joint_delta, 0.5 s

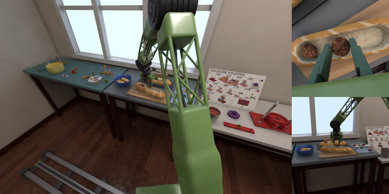R joints -11 33 104 -28 34 76, 865 92 87, 24 -23 -94, -67 -74 0, 37. Torso joints 546. Base. Camera 26 189 620, 78 -6 -62, -7 -100 0

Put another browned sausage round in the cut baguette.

R498505500498495508499 B500500500
